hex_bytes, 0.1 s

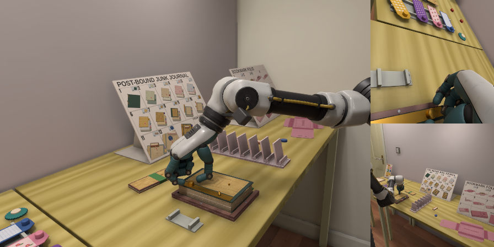R -2 277 520, 0 100 1, -98 1 -20, 13, tips 17 27 106, 17 67 108, 6 44 74, -10 41 66, -21 39 60. Base. Camera 1092, -1 25 97, 100 5 0

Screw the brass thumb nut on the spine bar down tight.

80A8048058027FC5AADC4800800800800800800800800800800800800800800800800800800
